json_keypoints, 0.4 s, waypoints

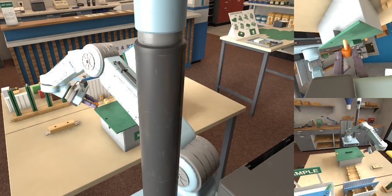R 581 90 170, -40 -70 -59, 82 -56 11, 20. Base. Camera -238 309 661, 74 -45 -50, -53 -85 -3
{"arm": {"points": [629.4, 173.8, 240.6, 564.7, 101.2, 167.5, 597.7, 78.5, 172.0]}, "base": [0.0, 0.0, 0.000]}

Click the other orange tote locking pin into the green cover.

{"arm": {"points": [574.2, 184.1, 213.1, 531.1, 79.9, 170.6, 550.3, 73.3, 172.3]}}
